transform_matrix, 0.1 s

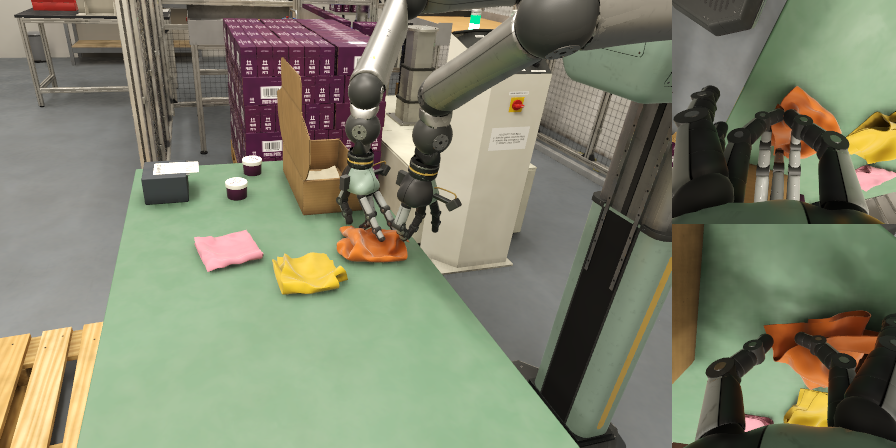R 545 -169 29, 0 0 -100, -50 86 0, 24, tips 0 -22 145, 23 102 129, 0 20 147, -23 99 132. L 469 -39 62, 6 -11 -99, 86 51 0, 0, tips 0 8 144, 23 -78 145, 0 -6 147, -23 -77 145. Base. Camera 874 817 587, -24 -84 -48, -97 25 4
right matrix: -0.863 -0.505 0.003 0.545 -0.505 0.863 -0.002 -0.169 -0.001 -0.003 -1.000 0.029; gripper: 0.024; thumb: 0.000 -0.022 0.145; index: 0.023 0.102 0.129; middle: 0.000 0.020 0.147; ring: -0.023 0.099 0.132
left matrix: -0.509 0.859 0.063 0.469 0.852 0.513 -0.106 -0.039 -0.124 0.000 -0.992 0.062; gripper: 0.000; thumb: 0.000 0.008 0.144; index: 0.023 -0.078 0.145; middle: 0.000 -0.006 0.147; ring: -0.023 -0.077 0.145
base: 0.000 0.000 0.000

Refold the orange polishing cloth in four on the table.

right matrix: -0.864 -0.504 0.004 0.546 -0.504 0.864 -0.002 -0.169 -0.003 -0.003 -1.000 0.026; index: 0.023 0.102 0.130; ring: -0.023 0.103 0.129
left matrix: -0.508 0.859 0.063 0.469 0.852 0.512 -0.106 -0.039 -0.124 0.000 -0.992 0.062; thumb: 0.000 -0.018 0.129; middle: 0.000 0.033 0.118; ring: -0.023 -0.078 0.145
